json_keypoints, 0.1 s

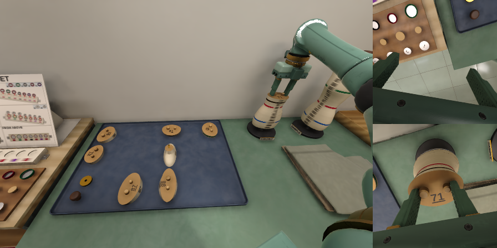R 501 -609 225, 0 2 -100, -38 -93 -2, 49. L 518 386 262, 0 0 -100, -78 -62 0, 110. Base. Camera 168 -33 520, 69 -29 -67, -39 -92 0
{"right": {"points": [500.7, -611.2, 344.8, 514.1, -577.3, 225.4, 488.2, -641.0, 224.2]}, "left": {"points": [518.2, 386.2, 381.6, 466.7, 345.9, 261.8, 568.6, 426.6, 261.4]}, "base": [0.0, 0.0, 0.000]}

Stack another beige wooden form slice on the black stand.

{"right": {"points": [500.3, -610.9, 337.2, 512.5, -579.8, 217.8, 489.1, -637.9, 216.7]}, "left": {"points": [518.1, 386.3, 381.6, 466.6, 345.9, 261.9, 568.5, 426.7, 261.4]}, "base": [-0.1, -0.1, 0.000]}
